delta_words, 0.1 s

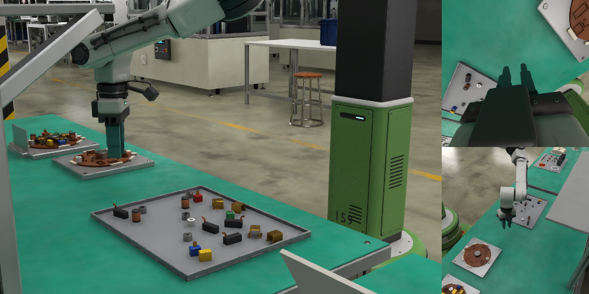R -238 318 1211, -1 100 0, 4 0 100, 24. Base. Camera 411, 0 25 97, 100 1 0

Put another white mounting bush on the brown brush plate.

R right 33 near 44 cw 7 tipright 1 B500500500
